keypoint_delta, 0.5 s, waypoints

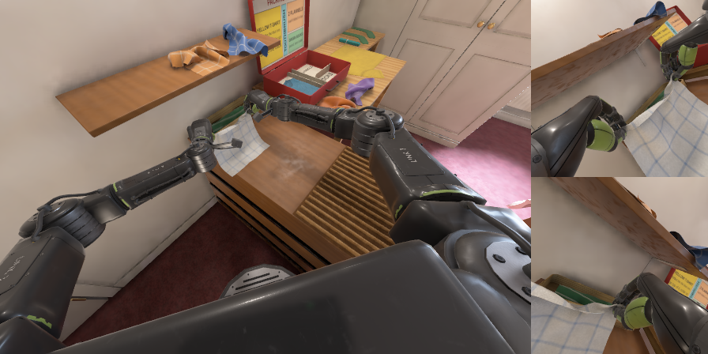R -74 456 664, -44 81 39, -47 -58 67, 0, tips 15 42 123, 20 55 126, 4 57 125, -13 51 122, -27 53 109. L -207 458 509, -11 82 57, 28 57 -77, 0, tips 16 -44 123, 21 -56 125, 4 -56 125, -12 -51 122, -27 -53 109. Base. Head -15 55. Camera 1302, 0 82 57, 100 0 0

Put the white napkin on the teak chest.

R510549493498499502498498502t502516493i500490496m500497498r500500500l500500500 L502550495501497503501497503t502487494i499510496m500504498r500499500l500500500 B500500500 E500500
